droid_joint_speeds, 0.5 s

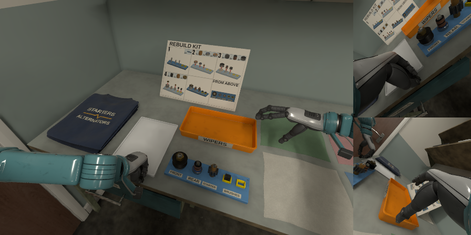R joints 95 18 -141 30 -144 -70 -112, 650 -133 139, 12 56 -82, 18 80 57, 96, tips 15 -12 123, 21 106 124, 4 106 125. L joints 45 66 -72 138 17 -75 80, 388 241 27, 0 0 -100, -100 -5 0, 9, tips 15 -34 125, 21 -58 126, 4 -58 126. Torso joints 282. Base. Head 20 41. Camera 157 29 545, 71 26 -66, 34 -94 0

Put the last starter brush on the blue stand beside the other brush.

[0.00, 0.00, 0.00, 0.00, 0.00, 0.00, 0.00, 0.00, 0.000, 0.000, 0.000, 0.000, 0.000, 0.000, 0.000, 0.000, 0.000, 0.00, 0.00, 0.00, 0.00, 0.00, 0.00, 0.00, 1.00, 0.002, -0.011, -0.005, 0.000, 0.006, -0.004, 0.000, 0.001, -0.002, 0.000, 0.000, 0.000, 0.000, 0.00, 0.00]
